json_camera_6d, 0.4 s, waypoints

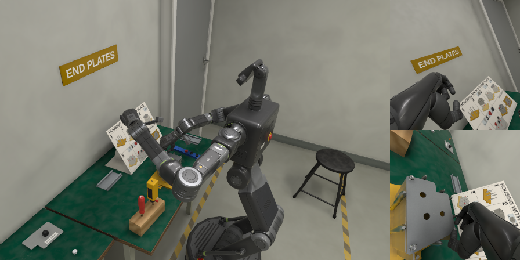R -176 136 1660, -17 68 71, -92 16 -37, 4, tips 17 33 107, 18 61 108, 7 43 73, -10 41 64, -22 40 58. L -289 -40 1306, -16 27 95, 44 88 -18, 7, tips 18 -31 106, 18 -63 108, 6 -44 74, -10 -40 66, -21 -39 60. Base. Camera 1138, 7 -84 -54
{"right": {"position": [-0.176, 0.136, 1.660], "rotation": [0.364, 0.715, -0.597, -0.916, 0.160, -0.367], "gripper": 0.004, "thumb": [0.017, 0.033, 0.107], "index": [0.018, 0.061, 0.108], "middle": [0.007, 0.043, 0.073], "ring": [-0.010, 0.041, 0.064], "little": [-0.022, 0.040, 0.058]}, "left": {"position": [-0.289, -0.040, 1.306], "rotation": [0.881, -0.393, 0.265, 0.445, 0.878, -0.176], "gripper": 0.007, "thumb": [0.018, -0.031, 0.106], "index": [0.018, -0.063, 0.108], "middle": [0.006, -0.044, 0.074], "ring": [-0.010, -0.040, 0.066], "little": [-0.021, -0.039, 0.060]}, "base": [0.000, 0.000, 0.000]}

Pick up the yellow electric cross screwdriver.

{"right": {"position": [-0.113, 0.053, 1.615], "rotation": [0.364, 0.715, -0.597, -0.916, 0.160, -0.367], "gripper": 0.004, "thumb": [0.017, 0.033, 0.107], "index": [0.017, 0.061, 0.108], "middle": [0.006, 0.043, 0.074], "ring": [-0.010, 0.040, 0.065], "little": [-0.021, 0.039, 0.059]}, "left": {"position": [-0.289, -0.040, 1.306], "rotation": [0.881, -0.392, 0.265, 0.444, 0.879, -0.176], "gripper": 0.007, "thumb": [0.018, -0.031, 0.106], "index": [0.018, -0.062, 0.108], "middle": [0.006, -0.044, 0.074], "ring": [-0.010, -0.040, 0.066], "little": [-0.021, -0.039, 0.060]}, "base": [0.000, 0.000, 0.000]}
